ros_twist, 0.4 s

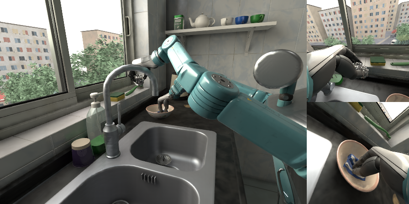R 718 -179 27, 8 -3 -100, 91 -41 9, 0, tips 14 40 125, 21 52 126, 4 53 125. L 778 -2 257, 45 -45 -77, -83 -52 -18, 17, tips 15 -25 125, 21 -57 125, 4 -58 126. Camera 439 638 349, 37 -89 -28, -93 -38 -2

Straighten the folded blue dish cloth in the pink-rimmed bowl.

right_twist: {linear: {x: 0.013, y: -0.006, z: 0.002}, angular: {x: -0.06, y: -0.12, z: 0.00}}
right_gripper: {position: 0.053}
right_thumb: {thumb_x: 0.000, thumb_y: -0.055, thumb_z: 0.001}
right_index: {index_x: -0.001, index_y: 0.062, index_z: -0.002}
right_middle: {middle_x: 0.001, middle_y: 0.054, middle_z: 0.000}
left_twist: {linear: {x: 0.000, y: 0.000, z: 0.000}, angular: {x: 0.00, y: 0.00, z: 0.00}}
left_gripper: {position: 0.002}
left_thumb: {thumb_x: 0.000, thumb_y: 0.000, thumb_z: 0.000}
left_index: {index_x: 0.000, index_y: 0.000, index_z: 0.000}
left_middle: {middle_x: 0.000, middle_y: 0.000, middle_z: 0.000}
